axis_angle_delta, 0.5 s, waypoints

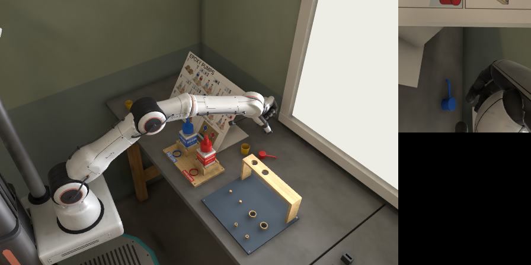R 931 48 887, 47 -22 -85, 44 90 1, 24, tips 23 35 155, 24 98 157, 9 62 105, -14 57 94, -31 55 85. Base. Camera 125 -864 1942, 33 66 -68, 89 -45 -1

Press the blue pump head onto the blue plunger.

position: 2.9 2.1 -1.7; rotation: -0.24 -0.75 0.61 8.1; gripper: 2.4; thumb: 0.0 0.0 0.1; index: 0.0 0.0 0.0; middle: 0.1 0.0 0.0; ring: 0.0 0.0 0.0; little: 0.0 0.1 -0.1
base: 0.0 0.0 0.0
